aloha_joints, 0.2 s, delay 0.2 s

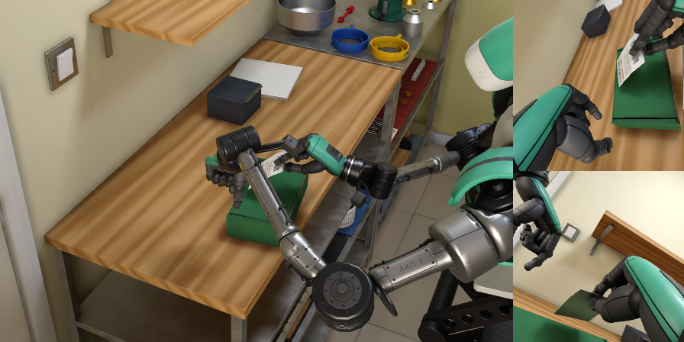R joints 30 25 -60 117 -59 -60 84, 523 11 982, 87 15 -46, 47 -3 88, 0, tips 16 41 124, 18 51 126, 6 45 63, -10 43 56, -22 42 51. L joints 65 44 -45 94 76 -76 -14, 564 157 980, -1 1 -100, -63 78 1, 19, tips 15 -23 125, 15 -70 125, 7 -43 74, -10 -40 66, -21 -39 60. Torso joints 249. Base. Camera 60 1159 1863, 33 -73 -59, -90 -43 2
[1.129, 0.764, -0.779, 1.637, 1.328, -1.331, -0.241, 0.19, 0.015, -0.023, 0.125, 0.015, -0.070, 0.125, 0.007, -0.043, 0.074, -0.010, -0.040, 0.066, -0.021, -0.039, 0.060, 0.519, 0.438, -1.048, 2.044, -1.031, -1.046, 1.466, 0.00, 0.016, 0.041, 0.124, 0.018, 0.051, 0.126, 0.006, 0.045, 0.063, -0.010, 0.043, 0.056, -0.022, 0.042, 0.051, 0.249, 0.000, 0.000, 0.000]

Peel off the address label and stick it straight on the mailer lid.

[1.129, 0.763, -0.779, 1.637, 1.328, -1.331, -0.240, 0.20, 0.016, -0.023, 0.124, 0.015, -0.071, 0.125, 0.006, -0.043, 0.075, -0.010, -0.040, 0.066, -0.021, -0.039, 0.060, 0.449, 0.360, -1.060, 1.960, -1.164, -1.130, 1.604, 0.00, 0.019, 0.054, 0.119, 0.019, 0.037, 0.120, 0.006, 0.045, 0.063, -0.010, 0.042, 0.056, -0.021, 0.041, 0.052, 0.249, 0.000, 0.000, 0.000]
